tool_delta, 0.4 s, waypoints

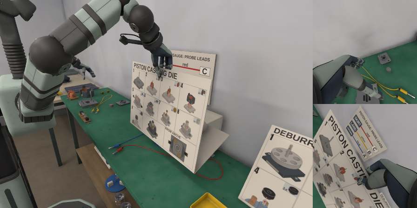R 17 131 611, 5 100 4, 62 -6 78, 0, tips 14 32 104, 18 43 106, 3 40 103, -10 37 101. L -520 306 1309, 30 94 -16, -48 0 -88, 81, tips 13 10 103, 18 -89 104, 3 -89 105, -11 -90 102. Base. Camera 570, 0 38 93, 100 0 0

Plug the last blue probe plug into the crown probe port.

R438486495500498500500t502539473i495473484m501490494r502496498 L499500500500500500500 B500501500
